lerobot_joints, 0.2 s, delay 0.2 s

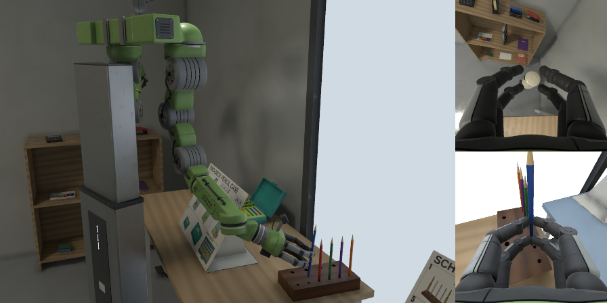R joints 100 -28 48 51 87 -63 11, 196 -634 884, 66 -60 -45, -67 -75 2, 2, tips 18 -8 147, 18 10 147, -18 6 145, -18 -5 146. L joints 54 -1 71 84 128 136 -121, 379 621 1322, 42 61 -67, 90 -35 25, 25, tips 18 21 147, 18 -20 147, -18 -20 147, -18 20 147. Torso joints 836. Base. Camera -743 -1280 1489, 66 71 -24, 73 -68 0
{"right_j1.pos": 100.1, "right_j2.pos": -28.3, "right_j3.pos": 48.5, "right_j4.pos": 51.2, "right_j5.pos": 87.1, "right_j6.pos": -62.5, "right_j7.pos": 11.3, "right_grip.pos": 1, "right_thumb_x.pos": 18.5, "right_thumb_y.pos": -8.0, "right_thumb_z.pos": 146.5, "right_index_x.pos": 18.4, "right_index_y.pos": 9.7, "right_index_z.pos": 146.6, "right_middle_x.pos": -18.4, "right_middle_y.pos": 6.2, "right_middle_z.pos": 145.4, "right_ring_x.pos": -18.4, "right_ring_y.pos": -4.9, "right_ring_z.pos": 145.5, "left_j1.pos": 54.4, "left_j2.pos": -0.9, "left_j3.pos": 71.1, "left_j4.pos": 84.4, "left_j5.pos": 128.2, "left_j6.pos": 135.9, "left_j7.pos": -121.2, "left_grip.pos": 20, "left_thumb_x.pos": 18.4, "left_thumb_y.pos": 20.5, "left_thumb_z.pos": 146.8, "left_index_x.pos": 18.4, "left_index_y.pos": -20.5, "left_index_z.pos": 146.8, "left_middle_x.pos": -18.4, "left_middle_y.pos": -20.5, "left_middle_z.pos": 146.8, "left_ring_x.pos": -18.4, "left_ring_y.pos": 20.4, "left_ring_z.pos": 146.8, "t1.pos": 836.1, "forward.pos": 0.0, "left.pos": 0.0, "turn_left.pos": 0.0}

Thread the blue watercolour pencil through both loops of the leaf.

{"right_j1.pos": 95.4, "right_j2.pos": -36.3, "right_j3.pos": 56.8, "right_j4.pos": 56.6, "right_j5.pos": 79.9, "right_j6.pos": -74.9, "right_j7.pos": 20.3, "right_grip.pos": 0, "right_thumb_x.pos": 18.5, "right_thumb_y.pos": 2.5, "right_thumb_z.pos": 141.8, "right_index_x.pos": 18.4, "right_index_y.pos": -6.4, "right_index_z.pos": 139.0, "right_middle_x.pos": -18.4, "right_middle_y.pos": -6.9, "right_middle_z.pos": 139.4, "right_ring_x.pos": -18.4, "right_ring_y.pos": 8.1, "right_ring_z.pos": 138.9, "left_j1.pos": 54.5, "left_j2.pos": -0.8, "left_j3.pos": 71.1, "left_j4.pos": 84.3, "left_j5.pos": 128.2, "left_j6.pos": 136.0, "left_j7.pos": -121.2, "left_grip.pos": 20, "left_thumb_x.pos": 18.4, "left_thumb_y.pos": 20.8, "left_thumb_z.pos": 147.1, "left_index_x.pos": 18.4, "left_index_y.pos": -20.8, "left_index_z.pos": 146.9, "left_middle_x.pos": -18.4, "left_middle_y.pos": -20.8, "left_middle_z.pos": 146.9, "left_ring_x.pos": -18.4, "left_ring_y.pos": 20.7, "left_ring_z.pos": 146.9, "t1.pos": 836.1, "forward.pos": 0.0, "left.pos": 0.0, "turn_left.pos": 0.0}
